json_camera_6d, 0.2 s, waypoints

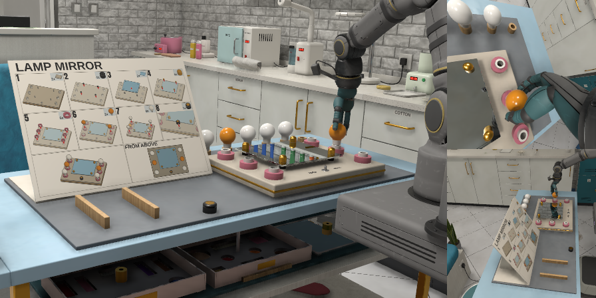R 296 -49 1457, -24 95 -18, 38 27 88, 48, tips 13 9 105, 20 70 105, 5 69 105. Base. Camera 1234, 4 -97 -24
{"arm": {"position": [0.296, -0.049, 1.457], "rotation": [-0.892, -0.143, 0.429, 0.383, 0.268, 0.884], "gripper": 0.048, "thumb": [0.013, 0.009, 0.105], "index": [0.020, 0.070, 0.105], "middle": [0.005, 0.069, 0.105]}, "base": [0.000, 0.000, 0.000]}

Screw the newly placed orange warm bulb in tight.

{"arm": {"position": [0.295, -0.050, 1.458], "rotation": [-0.973, 0.015, -0.231, -0.223, 0.219, 0.950], "gripper": 0.049, "thumb": [0.013, 0.008, 0.105], "index": [0.020, 0.070, 0.105], "middle": [0.005, 0.070, 0.105]}, "base": [0.000, 0.000, 0.000]}
